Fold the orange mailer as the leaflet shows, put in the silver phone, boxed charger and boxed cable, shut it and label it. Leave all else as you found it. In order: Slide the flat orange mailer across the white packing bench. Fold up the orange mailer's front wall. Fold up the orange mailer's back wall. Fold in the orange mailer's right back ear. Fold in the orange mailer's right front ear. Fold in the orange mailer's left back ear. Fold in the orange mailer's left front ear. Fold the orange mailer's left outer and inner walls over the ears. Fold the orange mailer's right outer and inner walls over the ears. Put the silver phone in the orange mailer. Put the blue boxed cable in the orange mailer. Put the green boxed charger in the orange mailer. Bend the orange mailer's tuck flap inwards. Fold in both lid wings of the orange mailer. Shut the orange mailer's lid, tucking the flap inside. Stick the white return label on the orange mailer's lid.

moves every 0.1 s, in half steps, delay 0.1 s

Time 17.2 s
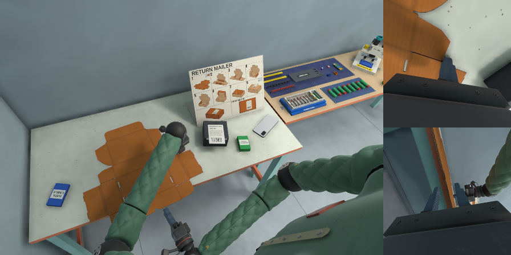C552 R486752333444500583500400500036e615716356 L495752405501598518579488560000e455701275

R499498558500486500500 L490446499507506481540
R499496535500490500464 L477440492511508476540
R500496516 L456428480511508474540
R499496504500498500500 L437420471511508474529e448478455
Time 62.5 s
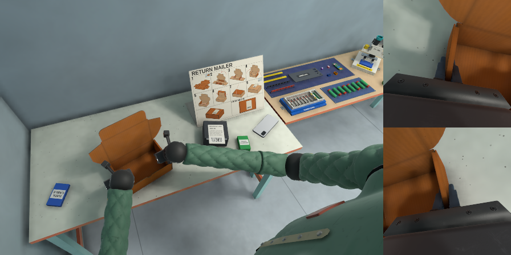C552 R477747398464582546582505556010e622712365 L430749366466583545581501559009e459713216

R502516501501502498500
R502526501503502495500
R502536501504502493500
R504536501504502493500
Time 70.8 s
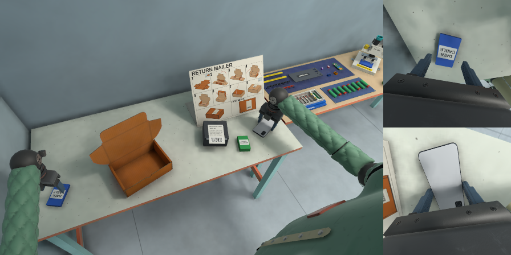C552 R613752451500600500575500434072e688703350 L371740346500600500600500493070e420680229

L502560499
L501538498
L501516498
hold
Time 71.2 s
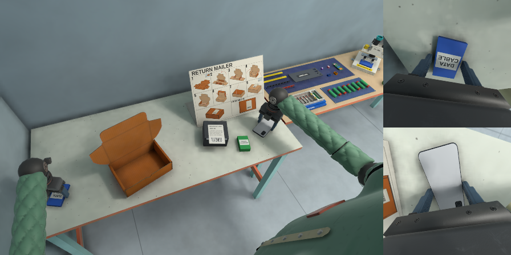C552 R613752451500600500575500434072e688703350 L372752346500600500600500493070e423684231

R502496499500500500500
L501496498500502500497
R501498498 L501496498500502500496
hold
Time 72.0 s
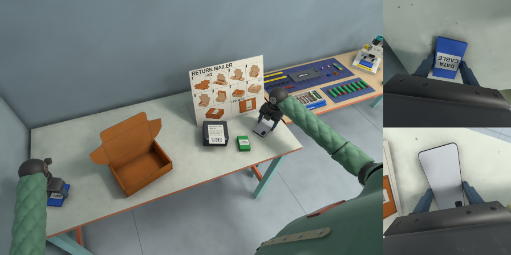C552 R613752451500600500575500434072e689703349 L371752346500600500600500492060e423684230

L500498500500500500497
hold
hold
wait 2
R501476498 L502478499
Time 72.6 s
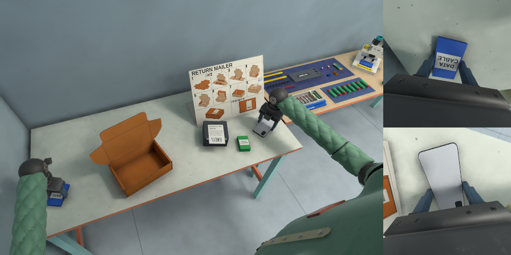C552 R613752451500600500575500434072e689703349 L371752346500600500600500492059e423684231

R495454495 L505456497500496500500
R473434484500502500500e490494522 L518434495500486500500
R447426473 L536424491500474500500
R429432464500502500500 L555430490500468500500
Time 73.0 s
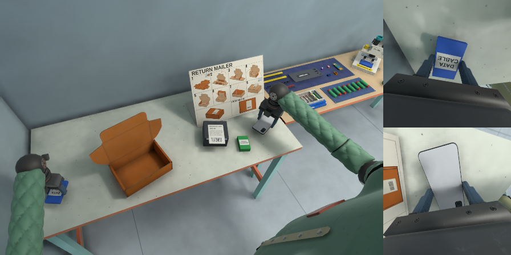C552 R609742449500600500574500433072e689702351 L374742346500600500600500500059e422683229

R418442459500504500500e464504532 L569440490500464500500
R411450455e485478556 L580452488500464500500
R412454458500502500500e501456573 L584458487501464498500
R409458455499504502500e497448580 L590464487501464498500
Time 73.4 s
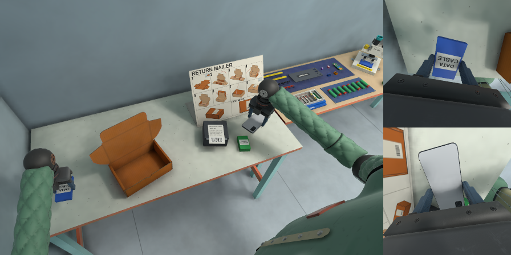C552 R591730441501600500573500432072e685701357 L389730343499600500597500526059e424685223

R409462455e486450581 L589470487500464500500
R407464452499504502500e468464574 L591476485498462499500
R407468452e453474566 L589480487499464498500e512512493
R405472454499502502500e442480561 L571486490501474498500e498496493
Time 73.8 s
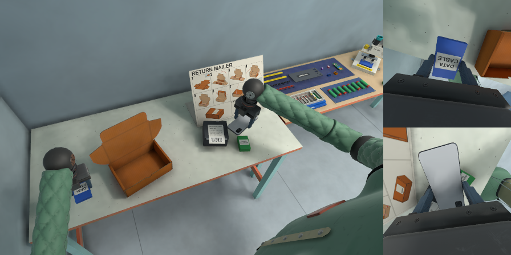C552 R571723431500600501571500429072e683691373 L409724341500600500586500551059e430692219

R403474453498504501500e435484557 L546488492500482500500e490490497
R401478451e427486557 L526496495500490500500e493494504
R403484453500502500500e422496545
R403488453500504500500e416494542
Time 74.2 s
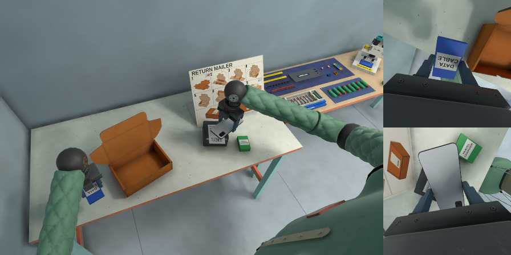C552 R550719421500600500569500428072e671687385 L417723340499600500579500561059e429690216

R403492451e409504529 L501496498
R405498454499504502500e407516516
R400504448e405506522
R401504451502502501500e404502520
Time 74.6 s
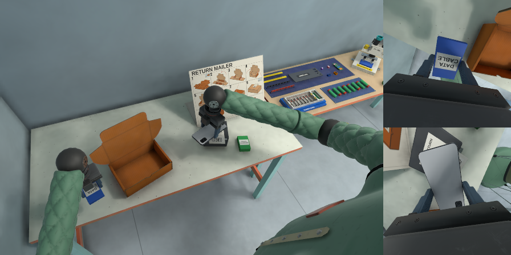C552 R529718411500600500567500426072e654688391 L417723340500600500579500561059e429690216

R404508456502504501500e401514505
R403512453499504502500e397524491
R407512454e398524485
R407512454500502500500e399518483
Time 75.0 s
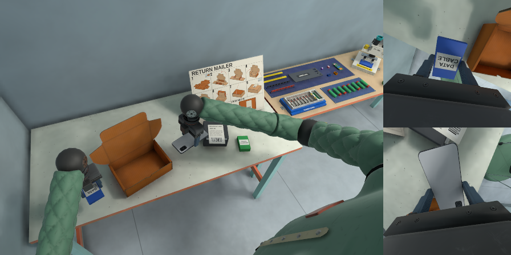C552 R507721401500600500566500425072e634690392 L417723340500600500579500561059e429690216

R407512454500504500500e397514481
R403508453e396512478
R406504456501504502500e400508477
R407504454e399504475
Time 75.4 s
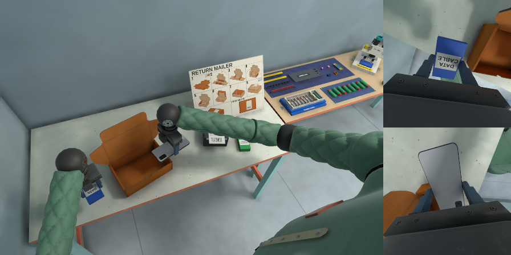C552 R486724391501600500564499423072e612694388 L417723340500600500579500561059e429690216

R407506454500502500500e398498472
R404506456500504500500e396496470
R408508457e403492468
R429506464501502502500e422492473
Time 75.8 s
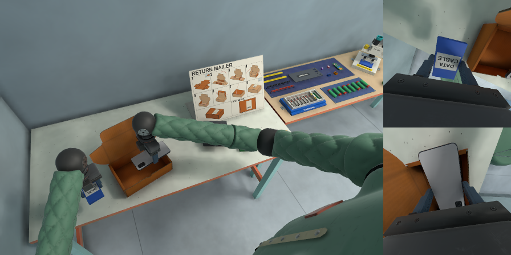C552 R465726382501600500562499421072e592694382 L417723340500600500579500561059e429690216

R452500477
R480500490
R497498497
hold
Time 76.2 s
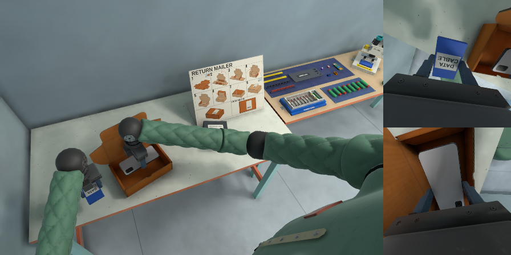C552 R456728378500600500561500421072e581694378 L417723340500600500579500561059e429690216

hold
hold
hold
hold
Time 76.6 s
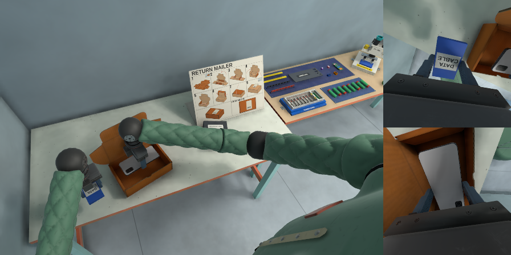C552 R456728377500600500561500421072e581694378 L417723340500600500579500561059e429690216

R504494501
hold
hold
hold
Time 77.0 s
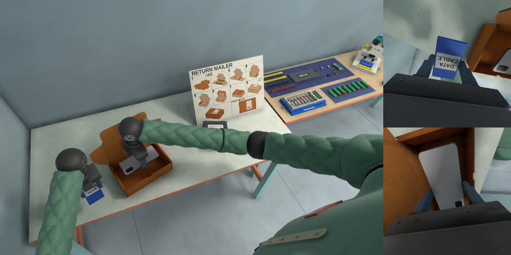C552 R456727378500600500561500421072e581693378 L417723340500600500579500561059e429690216

R502538499500502500500
R504580499
R505600497e502520478
R502590499e496512482
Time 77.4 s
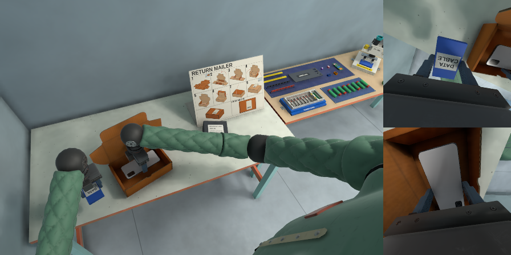C552 R456741378501600500561500420072e582697375 L417723340500600500579500561059e429690216

R504566501
R502532501
R502508499
hold
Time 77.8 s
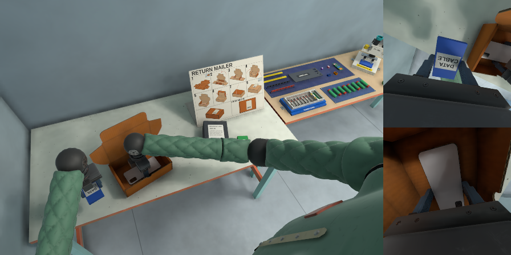C552 R456751378500600500561500420072e583698373 L417723340500600500579500561059e429690216

hold
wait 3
L504496501
hold
hold
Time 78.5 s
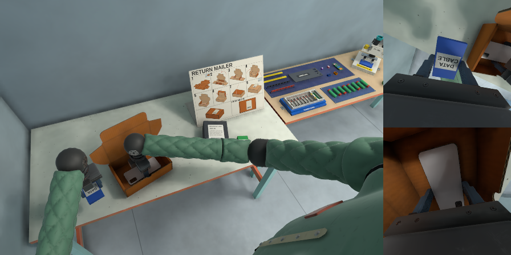C552 R456751378500600500561500420072e583699373 L417723340500600500579500561059e429690216

hold
R502498501500500500510
R502498501500500500509
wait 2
R502472499
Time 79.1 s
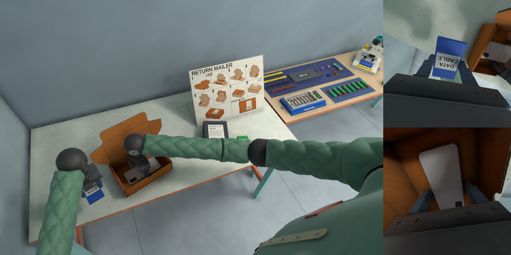C552 R456751378500600500561500420081e583699373 L417723340500600500579500561059e429690216

R502430499
R508402502499498502495e489478524
R519404505500496500500e498476531
R544422514500490500495e520480534 L519498515
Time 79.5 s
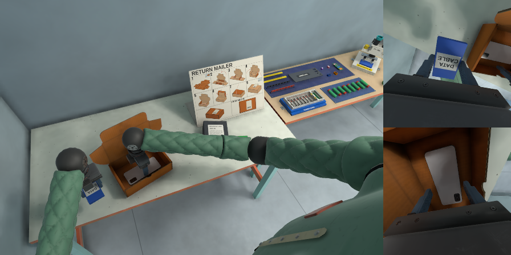C552 R457740378500600500561500421076e583697375 L417723340500600500579500561059e429690216

R574450524498484499500e554490537 L546504544
R595472532498480499496e576494539 L566508563
R605482534500478500500e585492537 L572508571
R605484532500476500500e588488536 L571510569
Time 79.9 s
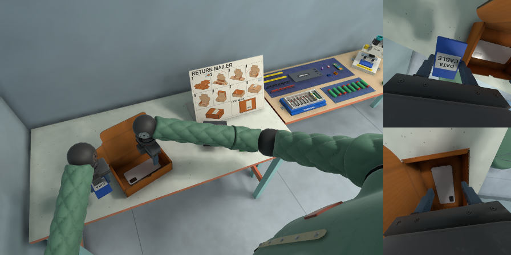C552 R473727383500600500571500429067e601694386 L427725350500600500579500561059e434695228

R602486529498476499500e586486534 L569510566
R599486531501478498500e587484532 L568510564
R603486534501478498500e592478529 L569508568
R603488534500478500500e595476526 L559522559
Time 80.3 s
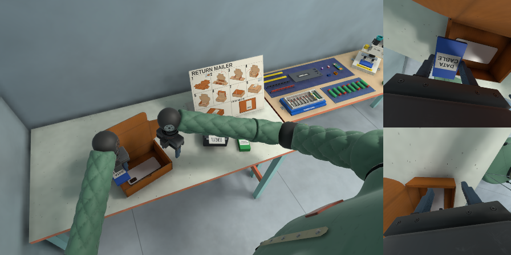C552 R492725389500600500580500441067e616692391 L439727363500600500579500561059e439699239

R601488533498478499500e593474523 L541544540
R603488532498476499500e596470522 L526568519
R601488531500478500500e595466517 L511582505
R601490531500478500500e595462515 L501576498
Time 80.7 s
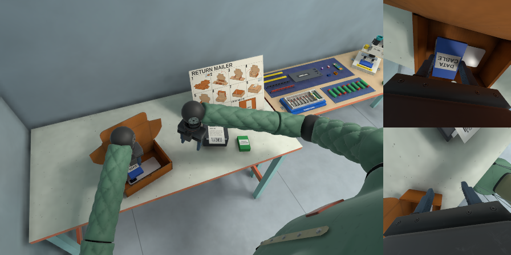C552 R517723398500600500591500457067e645684397 L449739372500600500579500561059e446704247

R599490531501478498500e592458512 L499548498
R580492526501482498500 L499522498
R537494510 L501504498500498500500
hold
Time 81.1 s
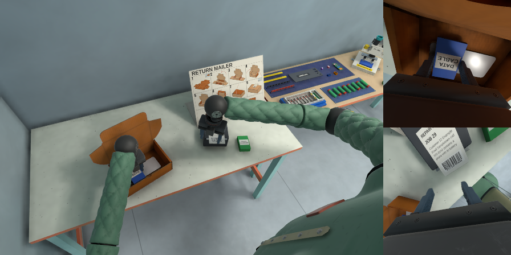C552 R534721404500600500595500470067e660677398 L449748372500600500579500561059e448705246

hold
hold
hold
hold
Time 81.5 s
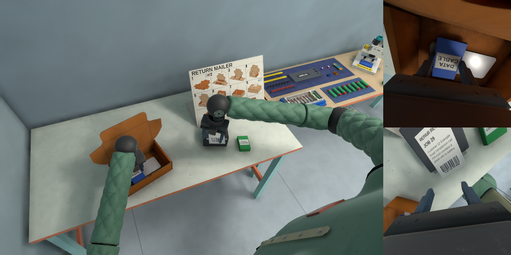C552 R535721404500600500596500470067e661677398 L449749372500600500579500561059e448705246

R501496496 L499496496
R499498496
L499496498
hold
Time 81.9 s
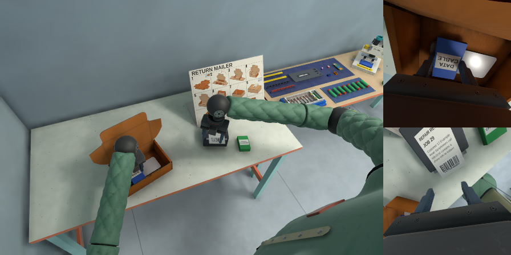C552 R535721404500600500595500470067e660677398 L449749372500600500579500561059e448705246

hold
R501496498 L501498498500500500509
hold
hold
L499496498
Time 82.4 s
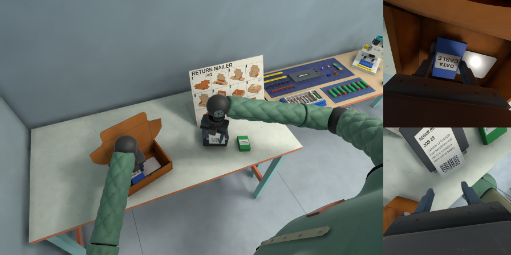C552 R535721404500600500595500470067e660677398 L449749372500600500579500561068e448705246

R506496500500498500500 L499490498
R542494511500490500500 L501454498
R581492524500482500500 L501416498500502500497
R601490531500478500500 L499404496504508499500
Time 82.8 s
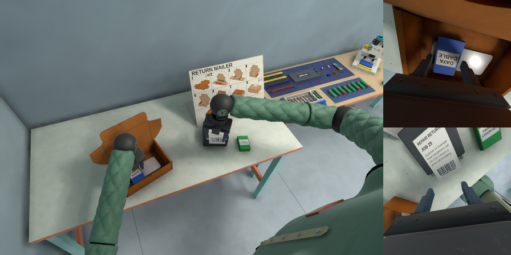C552 R541721406500600500597500475067e664675398 L449742372500600500579500561068e447704247

R604492530500478500500 L498418493507514498500
R603496532500478500500 L491434494511522497497
R597504530500478500500e583438491 L488448492516530496500
R590522526500476500500 L482456489518532496497
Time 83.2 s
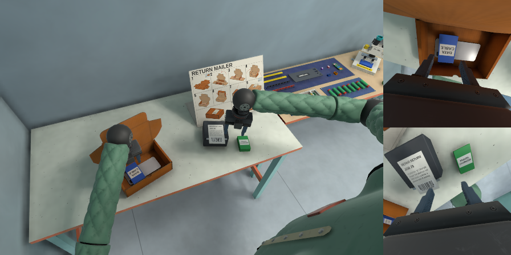C552 R563720413500600500600500492067e686663397 L448726371502600506586495550062e442701246

R579540523500478500500 L482458489518532496500
R554548517500484500500 L482458489516534496497
R527538509500488500500 L480458488516534496500
R512524503 L476458487518534496497
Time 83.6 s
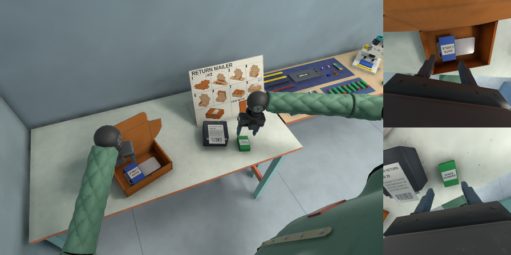C552 R577729418500600500600500506067e699654393 L444717369507598517596488527056e435696238

L476460487518532496500
L476460487518532496497
L475460487518532496500
L475462487518532496497
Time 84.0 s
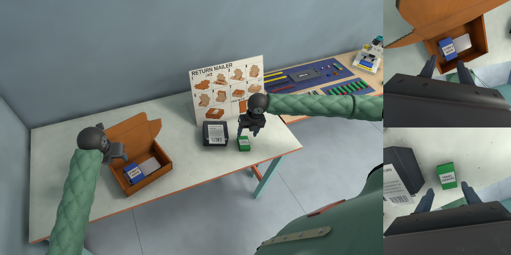C552 R578731418500600500600500508067e700654393 L439709367515595527599484500050e430691231

L472464488518532496500
L470464490518534496497
L469464492516532496500
L467466493518534496497
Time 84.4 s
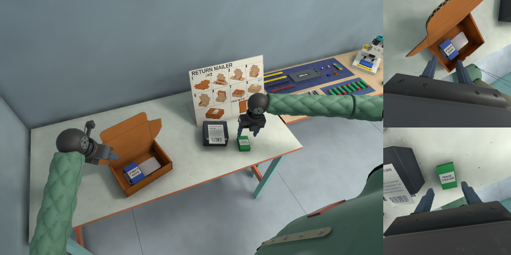C552 R578731418500600500600500508067e700654393 L432701365527590534594483471044e424685225

L464468495518534496500
L464470496518532496500
L463472498518532496500
L462474502518532496500
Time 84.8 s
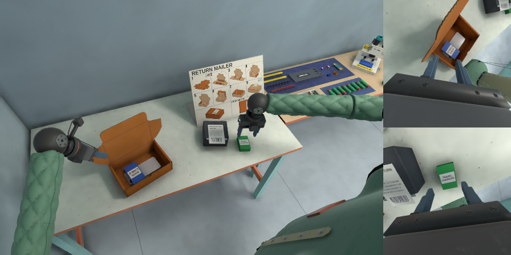C552 R578731418500600500600500508067e700654393 L425695365536585538585486450041e421682223

L462474504518534496500
L463474507516534496500
L463476507516532496500
L470480504513524497500
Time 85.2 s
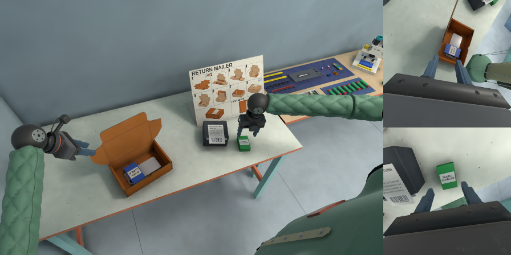C552 R578731418500600500600500508067e700654393 L417690367549579537569491429041e419679226

L479488501509516498500
L490492499504508499500
L499494498502502501500
hold
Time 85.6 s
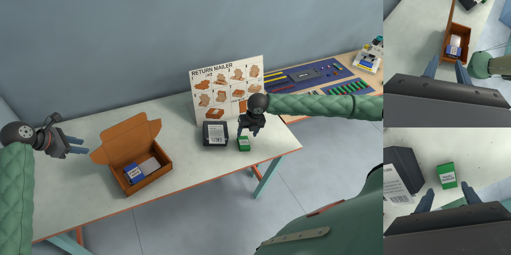C552 R578731418500600500600500508067e700654393 L413688367554576536561494421041e418677229

L501498498
hold
hold
L501500498
